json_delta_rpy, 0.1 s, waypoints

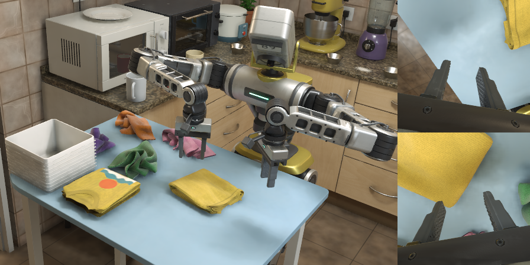R 376 -70 103, -1 0 -100, 57 -82 0, 57. L 391 215 143, 0 0 -100, -61 -79 0, 40. Base. Camera 1507 774 906, -72 -52 -46, -61 79 6

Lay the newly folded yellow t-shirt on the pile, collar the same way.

{"right": {"position": {"x": 10.3, "y": 0.1, "z": -10.9}, "rotation": {"roll": 1.9, "pitch": 0.6, "yaw": -15.8}}, "left": {"position": {"x": -15.3, "y": 19.0, "z": -0.3}, "rotation": {"roll": -0.1, "pitch": -0.2, "yaw": -7.4}}, "base": {"forward": 0.1, "left": 0.0, "turn_left": 0.0}}
